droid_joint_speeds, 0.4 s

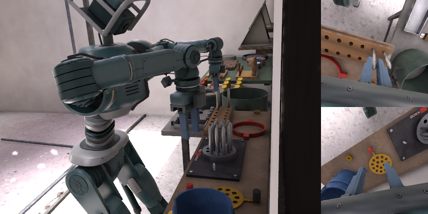R joints 121 59 -108 121 -73 89 -102, 374 -232 200, 1 0 -100, 30 95 0, 44. L joints 99 94 -94 116 -89 96 -156, 332 450 140, -1 2 -100, -4 100 2, 11. Torso joints 406. Base. Camera 585 -1039 540, -33 90 -30, 94 32 -8

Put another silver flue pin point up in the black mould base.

[0.00, 0.00, 0.00, 0.00, 0.00, 0.00, 0.00, 0.60, 0.06, -0.29, 0.20, 0.11, 0.19, 0.21, 0.41, 1.00, 0.000, 0.000, 0.000, 0.000]
